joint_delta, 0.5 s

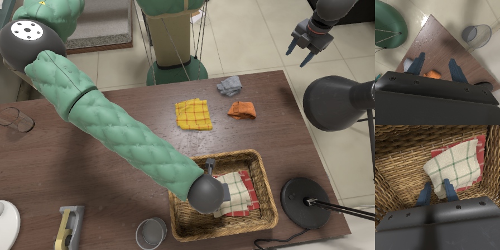R joints 95 19 -115 66 -68 62 -134, 974 -40 62, 2 19 -98, 9 98 20, 33. L joints 116 74 -120 129 92 -82 -15, 579 384 182, 0 0 -100, 93 37 0, 60. Torso joints 583. Base. Camera 989 -122 740, -39 8 -92, 22 97 -1

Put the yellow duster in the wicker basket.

R536470476491483569531500 L500499500500500500501500 B500500500
